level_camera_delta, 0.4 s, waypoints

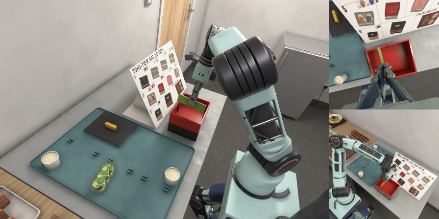R 183 491 667, -8 100 2, 42 1 91, 3. Base. Camera 663, 8 64 76, 99 -12 0

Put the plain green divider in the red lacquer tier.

R510507525502500500497 B500500500
